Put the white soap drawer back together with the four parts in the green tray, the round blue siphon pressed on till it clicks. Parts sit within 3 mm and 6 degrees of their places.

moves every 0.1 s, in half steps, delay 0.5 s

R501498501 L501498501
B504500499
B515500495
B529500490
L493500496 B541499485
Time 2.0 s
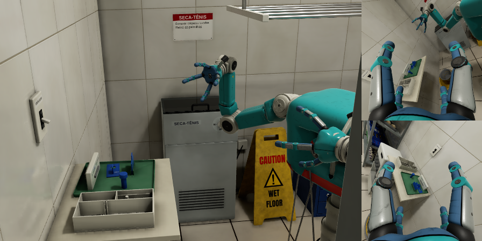C520 R515591608442517421420506560126t500427623i572500623m500572623r428500623e555651663 L574592472453514587588498548126t500573623i573500623m500427623r427500623e634648427

B550499481
B557499480
B560498481
B557498482
B552497487
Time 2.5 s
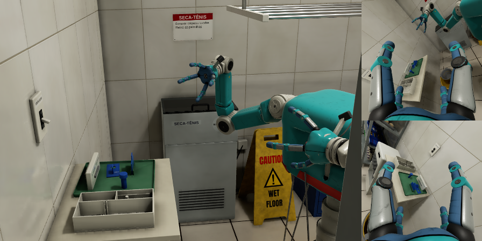C520 R509590605441517421421506561126t500427623i572500623m500572623r428500623e550651661 L565592469454514588588498547126t500573623i573500623m500427623r427500623e627648423

B542497494
B529496500
B516496507
hold
hold
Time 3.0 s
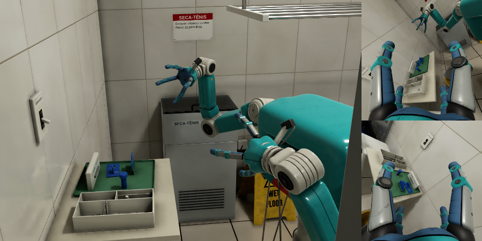C520 R486591602434518427426506567126t500427623i572500623m500572623r428500623e533652654 L531593461462514591592498539126t500573623i573500623m500427623r427500623e590648411

hold
R500498500
hold
hold
hold
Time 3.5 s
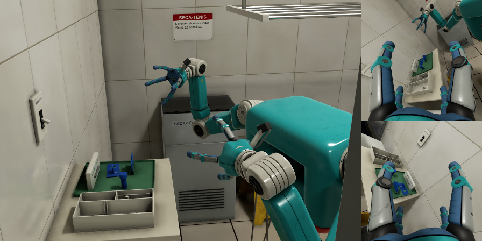C520 R477591599433517427427506568126t500427623i572500623m500572623r428500623e523651650 L520592458463514592593498538126t500573623i573500623m500427623r427500623e575648406

hold
B500500500
R501490501e506492506 L501490501e506490494
R501476501e514476511 L501476501e513472490
R504458501e517460514 L504458501e517452489
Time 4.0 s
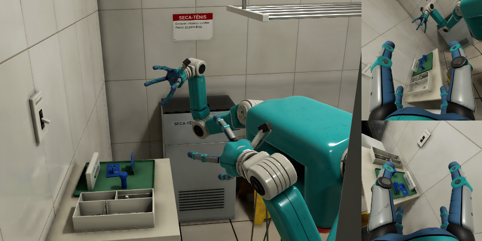C520 R477591599434517427427506568126t500427623i572500623m500572623r428500623e522651649 L521592458462514592592498538126t500573623i573500623m500427623r427500623e576648406

R506448503e514448514 L506448500e517442489
R501446501e511446514 L503444500e513442490
R500450500e511450511 L500450500e510446493
R500456500e511454508 L500456500e510452496
R500466500e514466506 L500466500e514460497
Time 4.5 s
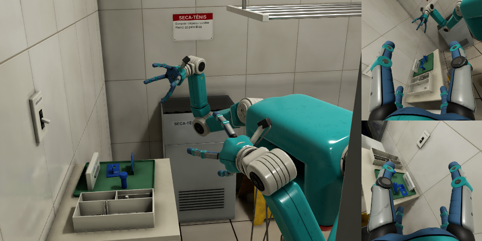C520 R477587599434517427427506568126t500427623i572500623m500572623r428500623e523649651 L520589458462513592592498538126t500573623i573500623m500427623r427500623e577645405

R500482500e516480504 L500482500e514474497
Le510492498
hold
hold
hold
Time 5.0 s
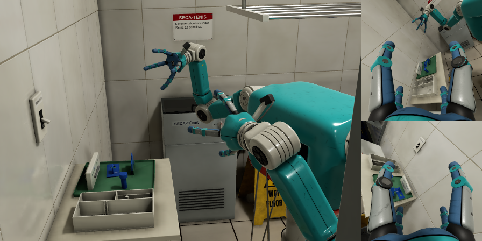C520 R477574599434517427427506568126t500427623i572500623m500572623r428500623e527634654 L521576458462513592592498538126t500573623i573500623m500427623r427500623e580630402

R499500499499502493500t500502500i499500500m500499500r501500500
R494506494497504486500t500510500i490500500m500490500r510500500
R490514490496508479500t500512500i488500500m500488500r512500500
R487520487494510472500t500510499i489500499m500489499r511500499
R487522487495510468500t500507499i490500499m500490499r510500499
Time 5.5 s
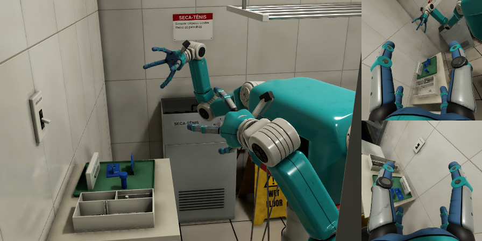C520 R477573599434517427427506568126t500427623i572500623m500572623r428500623e529632654 L520575458462514592592498538126t500573623i573500623m500427623r427500623e582627402

R484522487495510468500t500506500i489500500m500489500r511500500
R484522487495510468500t500505500i488500500m500488500r512500500
R484522487494510466500t500506500i488500500m500488500r512500500
R484522487493510468500t500507500i488500500m500488500r512500500
R484522487494510469500t500508500i488500500m500488500r512500500
